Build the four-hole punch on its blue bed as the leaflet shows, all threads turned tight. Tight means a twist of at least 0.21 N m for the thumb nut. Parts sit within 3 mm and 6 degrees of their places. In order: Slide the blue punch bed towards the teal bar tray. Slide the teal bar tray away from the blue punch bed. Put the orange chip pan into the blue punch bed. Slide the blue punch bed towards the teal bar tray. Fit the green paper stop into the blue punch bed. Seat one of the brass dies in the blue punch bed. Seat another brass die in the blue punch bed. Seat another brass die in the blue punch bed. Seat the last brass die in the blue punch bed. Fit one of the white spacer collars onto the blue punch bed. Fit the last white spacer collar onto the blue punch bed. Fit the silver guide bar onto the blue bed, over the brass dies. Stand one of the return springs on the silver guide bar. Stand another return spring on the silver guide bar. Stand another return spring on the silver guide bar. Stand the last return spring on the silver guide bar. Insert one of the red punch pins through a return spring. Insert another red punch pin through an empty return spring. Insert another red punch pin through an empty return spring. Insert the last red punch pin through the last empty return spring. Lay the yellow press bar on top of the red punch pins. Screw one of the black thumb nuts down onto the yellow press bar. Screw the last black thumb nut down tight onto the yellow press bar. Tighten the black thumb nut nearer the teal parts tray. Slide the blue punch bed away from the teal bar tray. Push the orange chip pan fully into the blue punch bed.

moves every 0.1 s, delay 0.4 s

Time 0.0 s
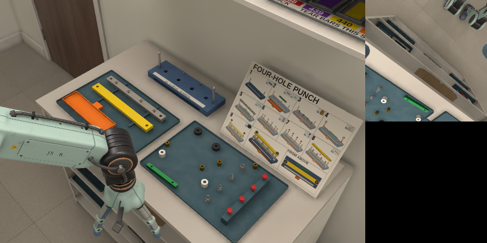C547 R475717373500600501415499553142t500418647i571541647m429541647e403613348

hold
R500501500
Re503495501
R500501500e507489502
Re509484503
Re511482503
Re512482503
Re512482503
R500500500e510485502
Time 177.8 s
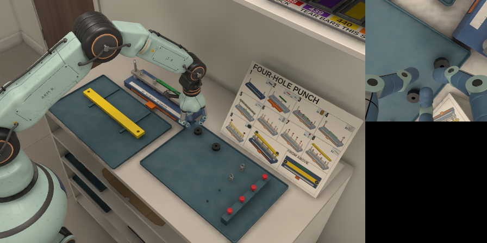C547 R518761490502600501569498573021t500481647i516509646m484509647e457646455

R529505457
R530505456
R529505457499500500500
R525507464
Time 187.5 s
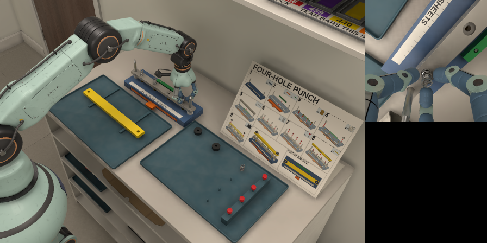C547 R507759528500600502555498583021t500482647i516509646m484509647e450657475

R522494466499504500500
R523505461499503500500
R521515461499503500500
R518519465
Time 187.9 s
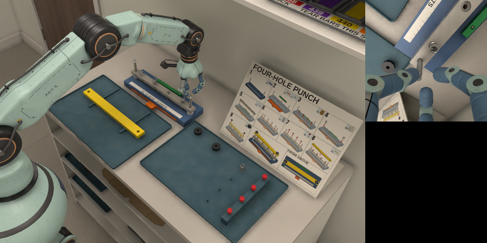C547 R514748523501600502557498582021t500482647i516509646m484509647e451654471

R515518470500501500500
R512513477500501500500
R507507487
hold
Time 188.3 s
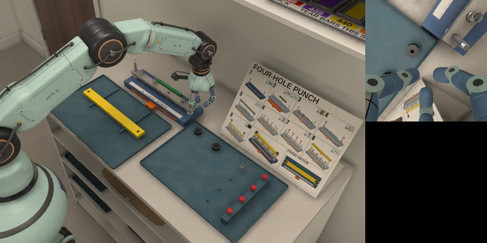C547 R523752507500600501561499579021t500482647i516509646m484509647e456653464

hold
hold
B500498500
B500491500
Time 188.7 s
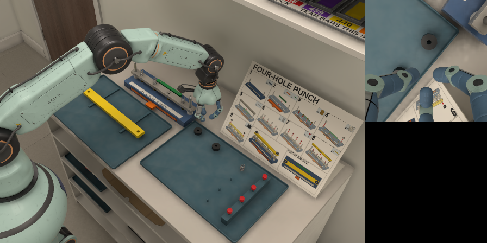C547 R528756499500600501562499578021t500482647i516509646m484509647e460655459

B499483500
B499476500
B499474500
B499475500
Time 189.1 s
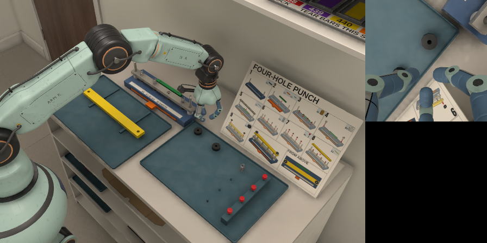C547 R528756498501600501562499578021t500482647i516509646m484509647e461655458

B499481500
B500491500
hold
hold
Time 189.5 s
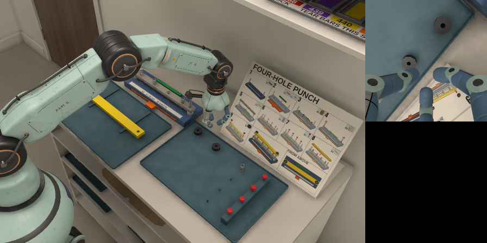C547 R535756490500600501562499578021t500482647i516509646m484509647e466655452

hold
hold
hold
hold
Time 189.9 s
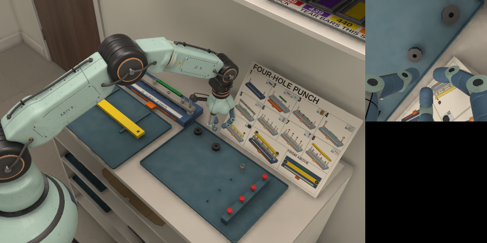C547 R538756488500600501562499578021t500482647i516509646m484509647e470655448

hold
R506501491
R514503480
R520507471500502500500
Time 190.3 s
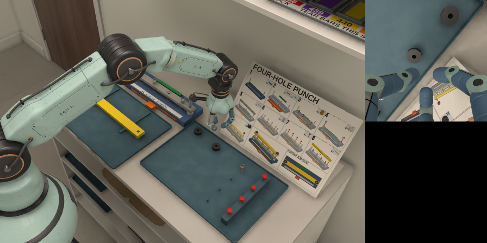C547 R538756488500600501562499578021t500482647i516509646m484509647e470655449

R525509464500503500500
R527511461499503500500
R528513460499504500500
R526514463500504500500
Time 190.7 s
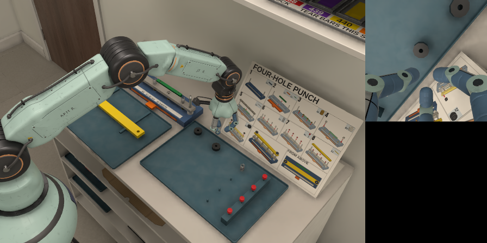C547 R543758480500600501563499577021t500482647i516509646m484509647e473657445

R522515469500503500500
R513517481499502500500
R506518492
R501511498
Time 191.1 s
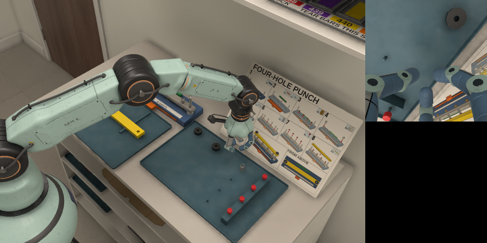C547 R554763465500600500567500574021t500482647i516509646m484509647e479664439

R500503500500500499500
hold
R500500500
R500502500
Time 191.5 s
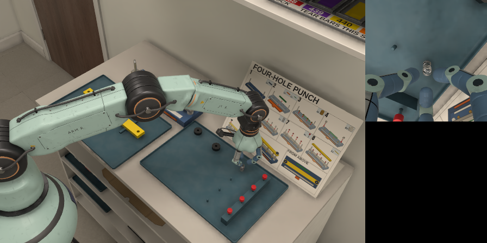C547 R559770458499600500569501573021t500482647i516509646m484509647e483673434

R500508501
R500515502
R500518501
R501514501
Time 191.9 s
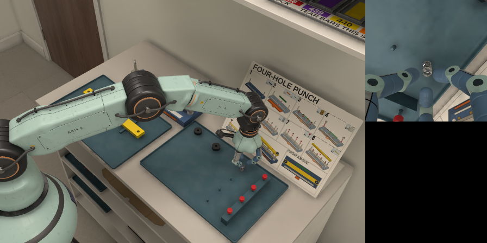C547 R559770458500600500569500573021t500482647i516509646m484509647e483673434

R500508500
R500503500
hold
Rt500505500i496498500m504497500
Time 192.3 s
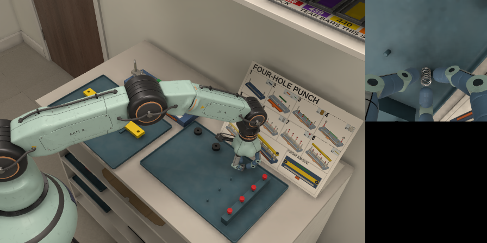C547 R559777459500600500569500573021t500482647i516509646m484509647e484678435

hold
Rt500505500i496498500m504497500
Rt500505500i496498500m505497500
Rt500505500i496498500m505498500
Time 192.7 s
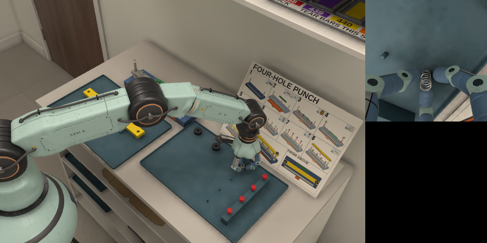C547 R559778459500600500569500573019t500483647i516509646m485509647e484679435

Rt500502499i497498499m503499498
Rt500504497i493496496m507496495
Rt500508495i489494493m511494493
Ri489494493m511494493
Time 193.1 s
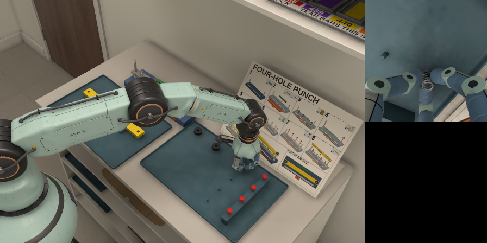C547 R559777459500600500569500573010t500488647i512507647m489506648e484679434

hold
hold
R500489500m510495494
R498478502
